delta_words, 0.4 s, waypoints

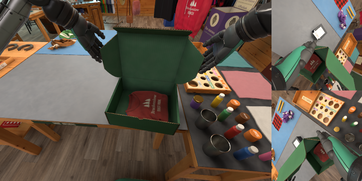R 172 182 359, -84 39 38, 52 77 35, 30, tips 56 104 74, 27 143 97, 5 153 102, -18 146 96, -40 123 85. L -78 179 407, 92 39 5, 36 -77 -53, 29, tips 55 -104 74, 27 -143 97, 4 -153 102, -18 -146 96, -40 -123 85. Base. Head 6 40. Camera 504, -1 73 68, 100 1 0

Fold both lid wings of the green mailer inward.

R left 17 up 4 near 6 tipaway 1 ccw 3 tipleft 4 open 1t499500500i500500501m500500500r500499501l500500500 L right 13 up 4 near 11 tipnear 1 cw 2 tipright 4 close 1t500500500i500500500m500499500r501502502l500500500
